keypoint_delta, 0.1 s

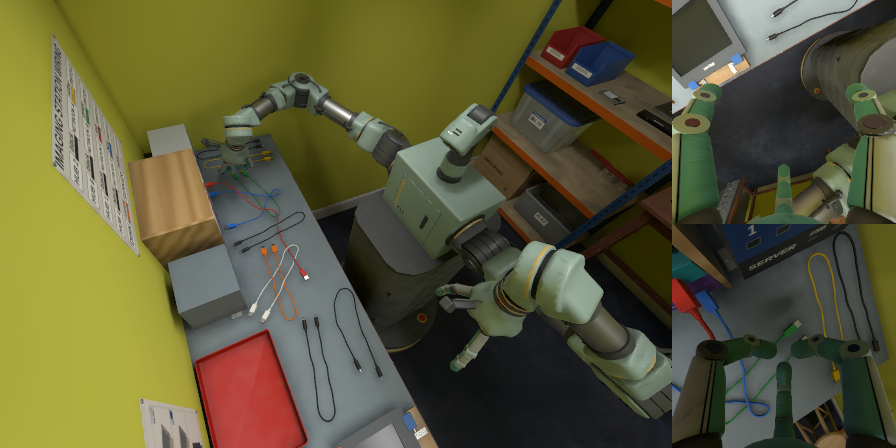R -300 824 789, -28 94 22, 51 -5 86, 19, tips 0 -17 133, 15 8 133, -15 9 133. L 315 588 174, 0 100 0, -50 0 87, 142, tips 0 82 147, 71 -41 147, -71 -41 147. Base. Camera 1714, 7 82 56, 100 -9 0

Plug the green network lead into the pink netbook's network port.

R507519496491494524487481534t500500500i500500500m500500500 L500500500 B500500500
